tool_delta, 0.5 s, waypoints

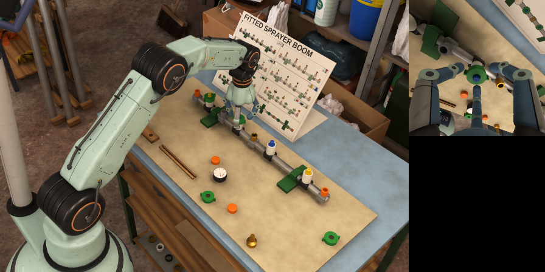R 117 1012 1087, 0 100 0, 72 0 -69, 54, tips 0 -35 146, 30 18 146, -31 18 146. Base. Camera 1104, 0 71 70, 100 0 0

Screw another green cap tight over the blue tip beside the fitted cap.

R501499500500500377501t500500500i500500500m500500500
